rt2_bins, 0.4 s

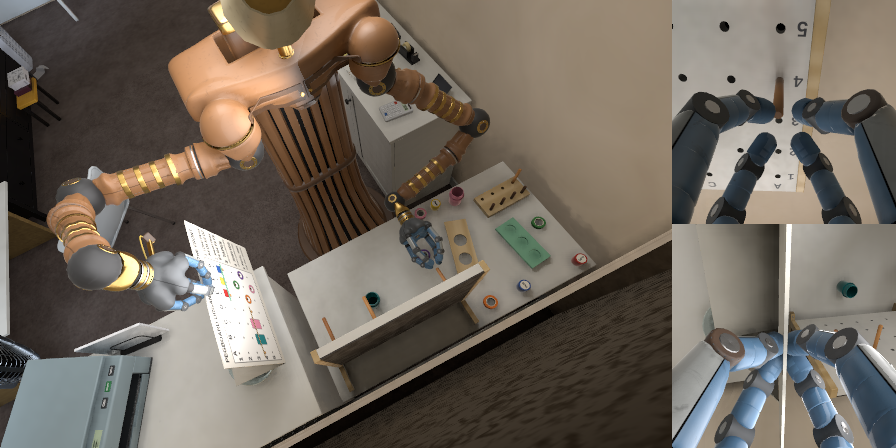R 439 -496 1351, 1 21 -98, 75 65 15, 3, tips 0 -11 178, 12 0 178, 0 12 178, -11 0 178. L 595 134 926, 100 -7 4, 7 68 -73, 28, tips 0 24 179, 24 -1 179, 0 -24 179, -23 0 178. Base. Camera 854 -187 2141, -43 7 -90, 48 86 -17

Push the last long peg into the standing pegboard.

0 128 128 128 128 128 128 255 128 128 128 128 128 128 128 128 128 128 128 128 139 189 116 83 163 167 218 128 128 128 128 128 128 128 128 128 128 128 128 128 128 128
